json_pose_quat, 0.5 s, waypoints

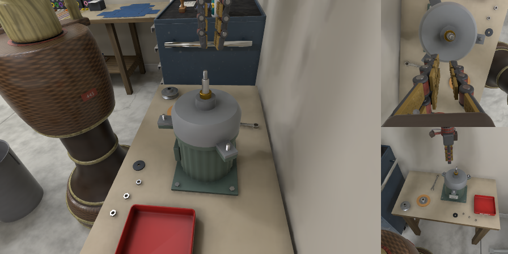R 675 57 1054, 0 -8 -100, -80 -60 5, 17. Camera 881 -316 1191, -45 60 -66, 83 55 -6
{"arm": {"position": [0.675, 0.057, 1.054], "rotation": [0.034, 0.895, -0.444, 0.016], "gripper": 0.017}}

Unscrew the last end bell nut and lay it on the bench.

{"arm": {"position": [0.697, 0.115, 0.959], "rotation": [0.029, 0.728, -0.684, 0.029]}}
